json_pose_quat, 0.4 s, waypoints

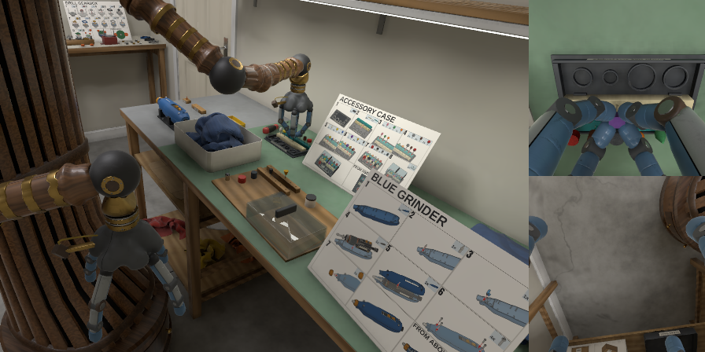R 503 -303 57, 0 0 -100, 0 100 0, 195, tips 0 -110 179, 109 0 179, 0 109 179, -109 0 179. L 580 661 66, 2 2 -100, -99 -15 -2, 12, tips 0 16 178, 16 0 178, 0 -16 178, -17 0 178. Base. Camera 903 -734 663, -26 83 -50, 94 34 7
{"right": {"position": [0.503, -0.303, 0.057], "rotation": [0.001, 0.000, -1.000, -0.001], "gripper": 0.195, "thumb": [0.000, -0.110, 0.179], "index": [0.109, 0.000, 0.179], "middle": [0.000, 0.109, 0.179], "ring": [-0.109, 0.000, 0.179]}, "left": {"position": [0.580, 0.661, 0.066], "rotation": [0.015, -0.759, 0.651, 0.000], "gripper": 0.012, "thumb": [0.000, 0.016, 0.178], "index": [0.016, 0.000, 0.178], "middle": [0.000, -0.016, 0.178], "ring": [-0.017, 0.000, 0.178]}, "base": [0.000, 0.000, 0.000]}

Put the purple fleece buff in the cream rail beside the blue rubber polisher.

{"left": {"position": [0.580, 0.661, 0.057], "rotation": [0.016, -0.759, 0.651, 0.000], "gripper": 0.000, "thumb": [0.000, 0.010, 0.175], "index": [0.006, 0.000, 0.173], "middle": [0.001, -0.007, 0.173], "ring": [-0.007, 0.000, 0.173]}}
